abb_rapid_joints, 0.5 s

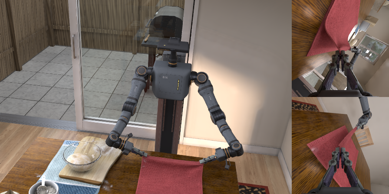R joints 48 9 37 70 -100 20, 606 -103 101, -9 90 -42, 47 41 78, 2. L joints 36 28 48 88 -95 -157, 598 267 100, 19 -89 -41, 53 -26 81, 2. Torso joints 664. Camera 2259 110 1376, -88 -12 -46, -15 99 4
T_ROB_R: MoveAbsJ [47.8,9.2,36.8,69.8,-99.6,20.4], vmax, fine, tool0;
T_ROB_R: g_MoveTo 2.4;
T_ROB_L: MoveAbsJ [36.2,28.1,47.6,87.7,-94.5,-157.4], vmax, fine, tool0;
T_ROB_L: g_MoveTo 2.3;
Set_torso [664.1];

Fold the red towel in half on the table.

T_ROB_R: MoveAbsJ [47.6,5.6,37.5,53.0,-104.6,0.5], vmax, fine, tool0;
T_ROB_R: g_MoveTo 0.0;
T_ROB_L: MoveAbsJ [26.1,28.1,66.9,73.0,-93.4,-163.0], vmax, fine, tool0;
T_ROB_L: g_MoveTo 0.0;
